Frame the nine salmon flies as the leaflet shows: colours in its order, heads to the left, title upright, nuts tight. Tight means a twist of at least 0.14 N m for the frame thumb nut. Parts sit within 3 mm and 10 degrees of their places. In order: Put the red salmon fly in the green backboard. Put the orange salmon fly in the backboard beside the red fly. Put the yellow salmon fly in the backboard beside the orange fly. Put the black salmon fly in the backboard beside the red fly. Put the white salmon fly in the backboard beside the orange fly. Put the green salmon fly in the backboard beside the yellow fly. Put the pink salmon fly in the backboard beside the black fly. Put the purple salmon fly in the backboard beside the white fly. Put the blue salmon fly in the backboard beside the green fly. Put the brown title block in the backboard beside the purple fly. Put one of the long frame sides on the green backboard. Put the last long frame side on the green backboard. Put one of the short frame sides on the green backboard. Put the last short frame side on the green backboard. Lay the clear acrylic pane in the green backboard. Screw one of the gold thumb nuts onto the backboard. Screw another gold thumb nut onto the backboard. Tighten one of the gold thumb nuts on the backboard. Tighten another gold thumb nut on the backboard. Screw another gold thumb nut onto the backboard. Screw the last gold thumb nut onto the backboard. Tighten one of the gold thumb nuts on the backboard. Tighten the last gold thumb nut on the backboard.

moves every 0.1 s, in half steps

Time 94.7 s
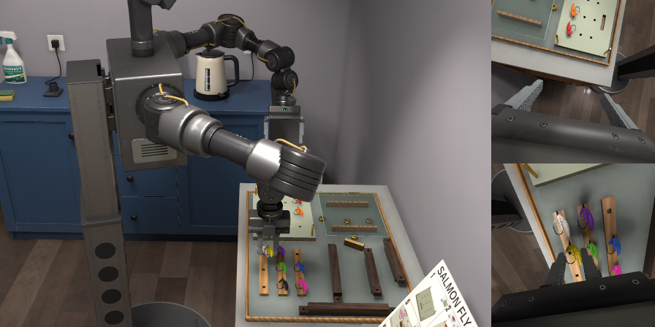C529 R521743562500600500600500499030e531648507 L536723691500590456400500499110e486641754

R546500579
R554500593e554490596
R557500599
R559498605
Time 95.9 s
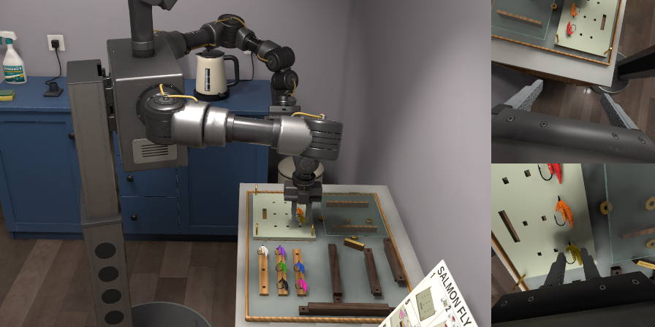C529 R546747606499600500600501500030e548650553 L536723691500590456400500499110e486641754

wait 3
R500500500
hold
hold
R500506500500502500500
R499512498
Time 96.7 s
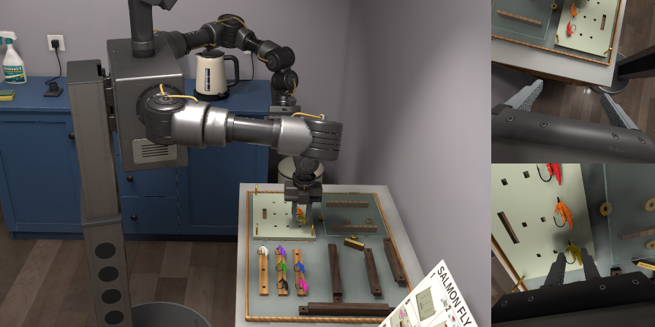C529 R546747607500600500600500499030e548650553 L536723691500590456400500499110e486641754

R499516498500502500500e500504503
R499514498
R500510500
hold
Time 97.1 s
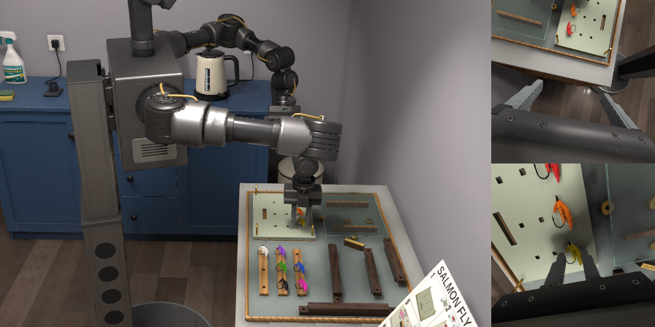C529 R546750607500600500600500498030e548651554 L536723691500590456400500499110e486641754

hold
hold
hold
R500504500
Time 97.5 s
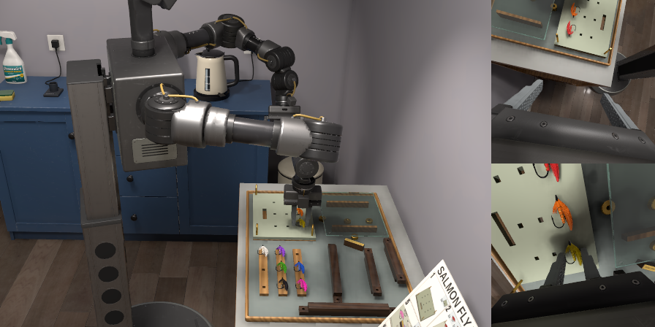C529 R546750607500600500600500498030e548652554 L536723691500590456400500499110e486641754

R500508500500500500510
R500508500500500500507
hold
hold
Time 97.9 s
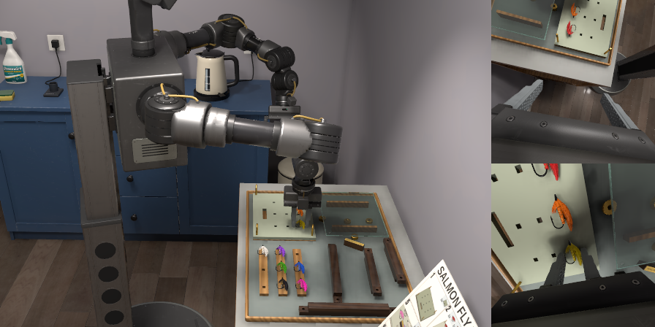C529 R546752607499600500600501498030e548652554 L536723691500590456400500499110e486641754

hold
hold
R500496500
R500486500
R500472500
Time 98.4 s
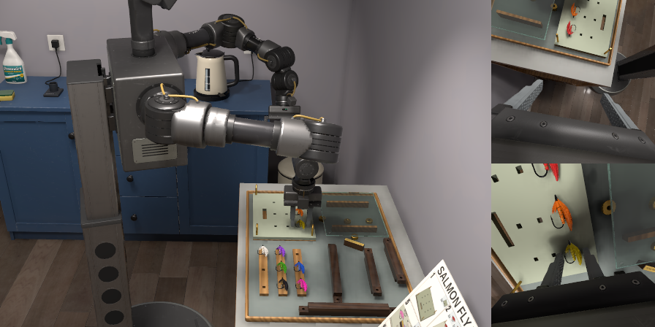C529 R546751607500600500600500498037e548652554 L536723691500590456400500499110e486641754

R499458493
R496450483
R490458466
R484476450
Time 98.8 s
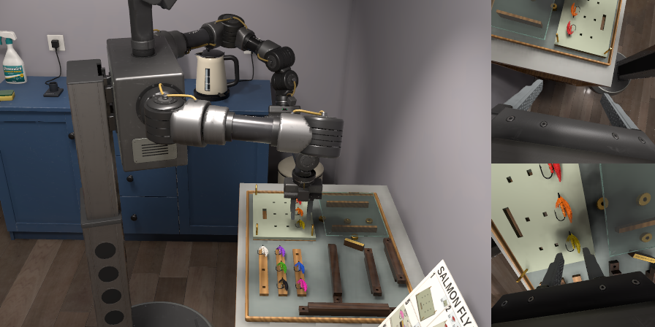C529 R546743605500600500600500498037e548646549 L536723691500590456400500499110e486641754

R481492427
R477498410
R474500394e472490398
R471500388
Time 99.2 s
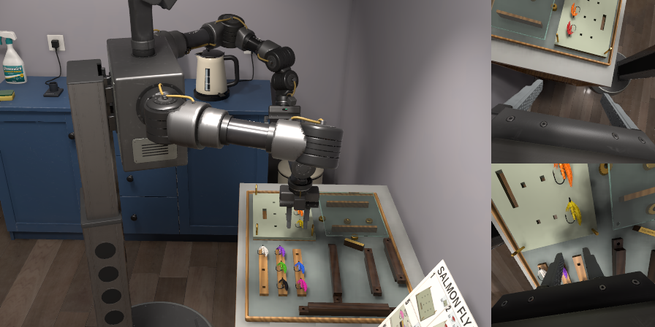C529 R541741587500600500600500498037e545645533 L536723691500590456400500499110e486641754

R470500384
R468500384
R469500382
R469500382
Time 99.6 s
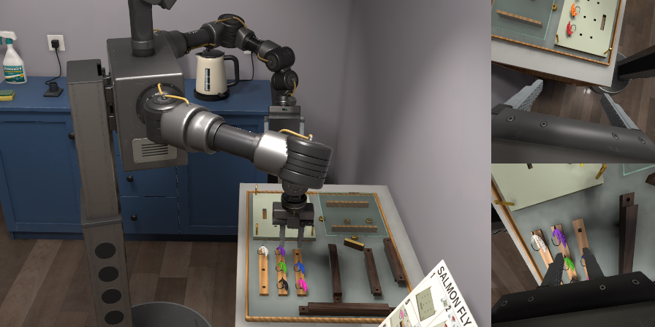C529 R536741567500600500600500498037e534645510 L536723691500590456400500499110e486641754

R471500391
R475502401
R477510417
R482518435
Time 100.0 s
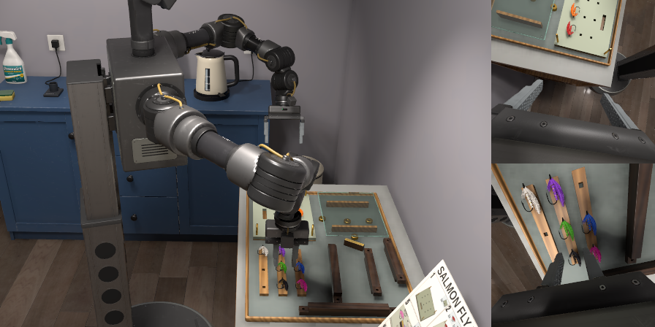C529 R530742545500600500600500498037e518645492 L536723691500590456400500499110e486641754

R488520455
R494516471
R497510487
hold
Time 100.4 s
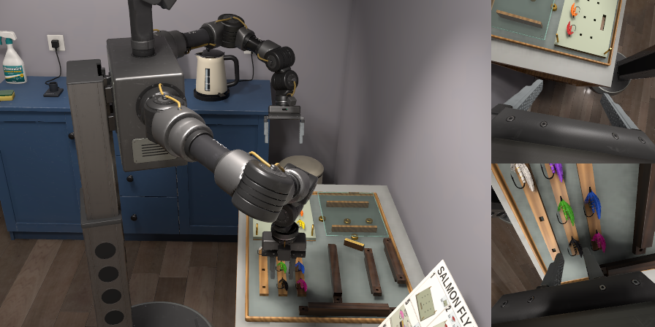C529 R528745538499600500600501498037e512647487 L536723691500590456400500499110e486641754

hold
hold
hold
R504516499499498498500e508502506
R507532499500496497500e509506508
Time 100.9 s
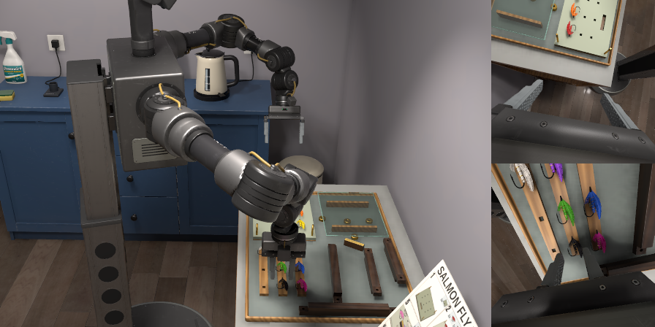C529 R529746538500600500600500499037e513647488 L536723691500590456400500499110e486641754

R506538498
R503532497
R499520498
R500508500500500500500
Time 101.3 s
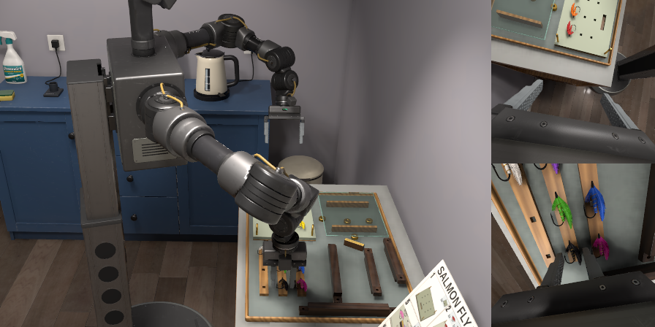C529 R530752538500600500600500500037e514649489 L536723691500590456400500499110e486641754

hold
R500498500500500500496
hold
hold
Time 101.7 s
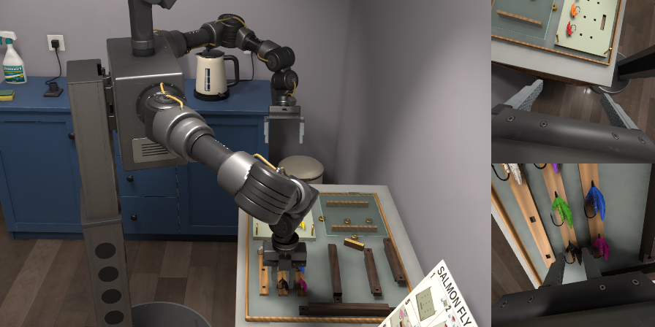C529 R530752538500600500600500500033e514649489 L536723691500590456400500499110e486641754

R498500501500500500496
hold
R498500501500500500496
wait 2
R501498502
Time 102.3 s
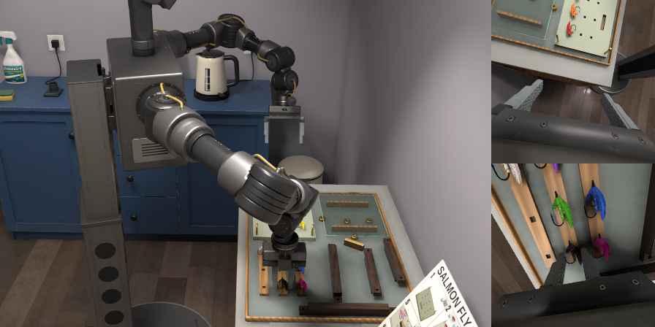C529 R529752538501600500600499500030e514649489 L536723691500590456400500499110e486641754

R501486502
R500474503
R499460508
R500454516
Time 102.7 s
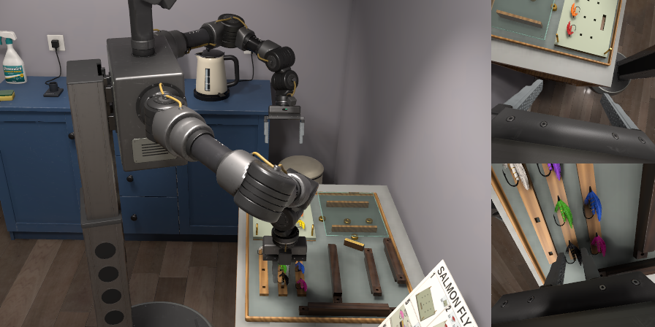C529 R529747539501600500600499500030e513648488 L536723691500590456400500499110e486641754

R501462533
R504480549
R505494569
R507498586e574498576
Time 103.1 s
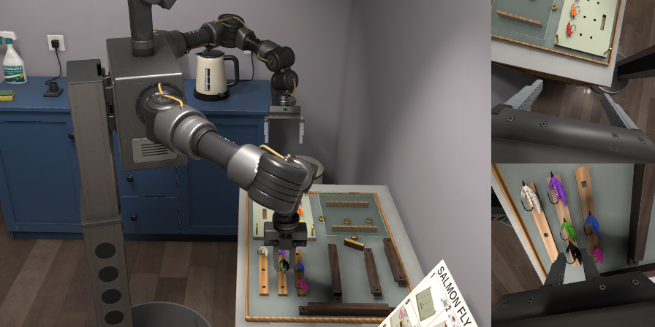C529 R530743549501600500600499500030e520646494 L536723691500590456400500499110e486641754

R507500604e585498595
R507500614e585500611
R505500618e579500619
R507498620501500502500e568502621
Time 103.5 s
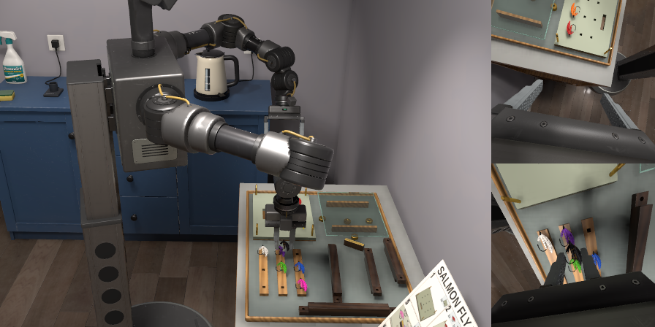C529 R532743571501600500600499500030e536646515 L536723691500590456400500499110e486641754

R508498619
R507500620
R507500617
R508498619
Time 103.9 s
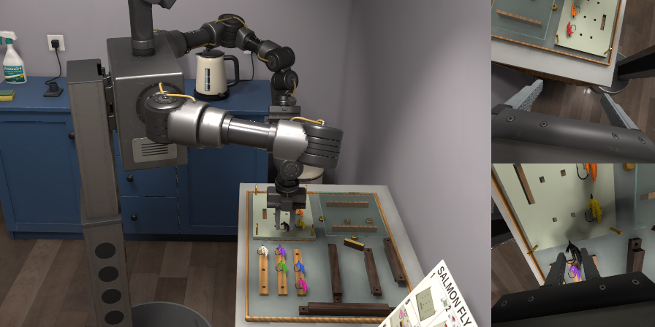C529 R533743594500600500600500500030e546647539 L536723691500590456400500499110e486641754

R508500619e521502621
R507500620e513500622
R507500617e506502615
R508498619e499500613
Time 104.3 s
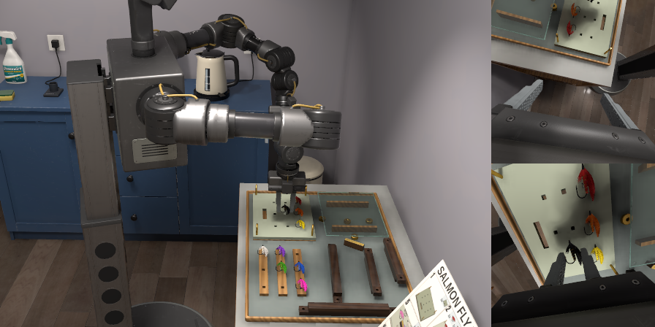C529 R534743618500600500600500500030e549648562 L536723691500590456400500499110e486641754

R508500609e492506603
R507502599e489506596
R504510580
R503518563
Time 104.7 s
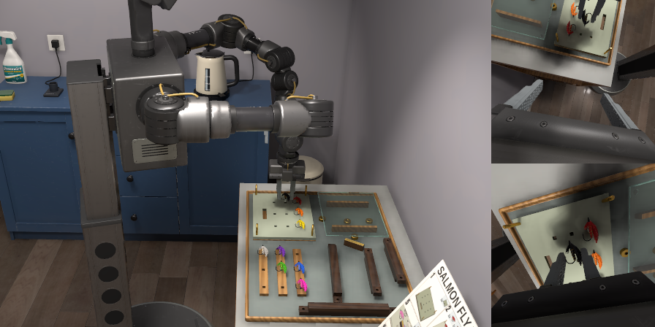C529 R536744636500600500600500500030e547649581 L536723691500590456400500499110e486641754

R503518544
R502516527
R502508512
hold
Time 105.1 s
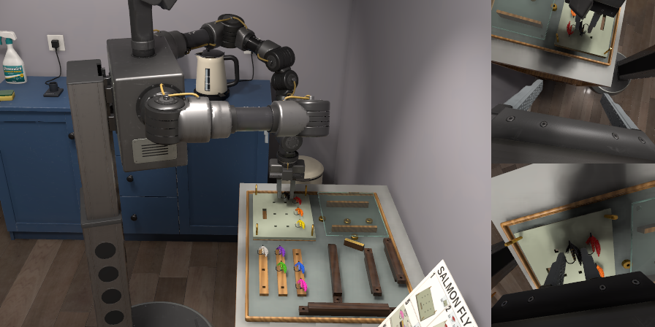C529 R536747641500600500600500500030e546651587 L536723691500590456400500499110e486641754

hold
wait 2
R500504500500502497500
R500508500499502496500
R499512498499502496500
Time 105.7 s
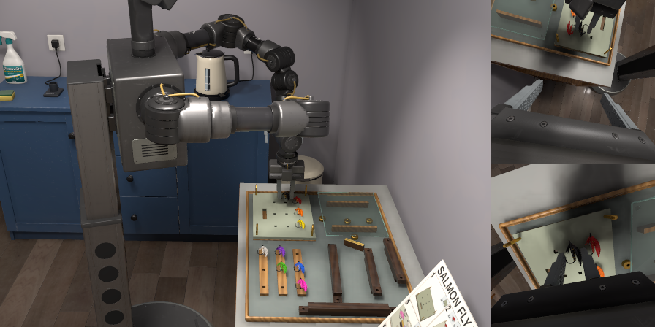C529 R536747641501600500600499499030e545652587 L536723691500590456400500499110e486641754

R499512498
R502512499
R502510499
R500508500
